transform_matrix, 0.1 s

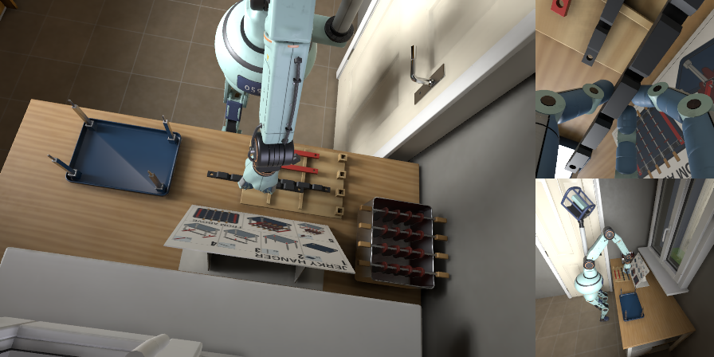R 417 36 123, 0 -7 -100, 100 0 0, 15, tips 0 -19 147, 11 9 145, -11 9 145. Base. Camera 689 14 993, -32 6 -95, -14 99 10
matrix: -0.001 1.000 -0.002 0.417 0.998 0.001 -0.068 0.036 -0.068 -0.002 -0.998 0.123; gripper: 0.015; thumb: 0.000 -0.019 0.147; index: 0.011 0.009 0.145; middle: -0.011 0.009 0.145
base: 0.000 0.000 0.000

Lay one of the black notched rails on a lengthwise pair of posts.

matrix: -0.002 1.000 -0.011 0.417 0.998 0.001 -0.067 -0.016 -0.067 -0.011 -0.998 0.140; gripper: 0.000; thumb: 0.000 -0.012 0.144; index: 0.007 0.004 0.142; middle: -0.008 0.004 0.143
